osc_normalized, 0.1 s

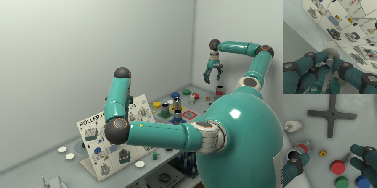R 359 -544 194, -3 0 -100, 42 91 -1, 66, tips 0 -42 145, 12 41 147, -12 41 146. L 421 248 267, 1 1 -100, 52 -85 0, 3, tips 0 11 145, 12 -11 147, -12 -6 145. Base. Camera -336 1043 979, 56 -69 -46, -78 -62 -4

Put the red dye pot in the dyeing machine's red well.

[-0.016, -0.146, -0.009, -0.002, 0.001, -0.227, -0.05, 0.000, 0.000, 0.000, 0.000, 0.000, 0.000, 0.000, 0.000, 0.000, 0.000, 0.000, 0.000, 0.000, 0.000, 0.000, 1.00, 0.000, 0.000, 0.000, 0.000, 0.000, 0.000, 0.000, 0.000, 0.000, 0.000, 0.000, 0.000]
